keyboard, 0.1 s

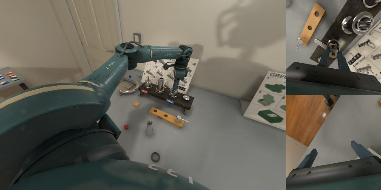R 494 138 -47, 0 100 1, -31 -1 95, 110. L 209 364 524, 0 100 0, 16 0 99, 27. Base. Head 47 40. Camera 532, 0 64 76, 100 0 0

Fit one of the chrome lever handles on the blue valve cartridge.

L> x8
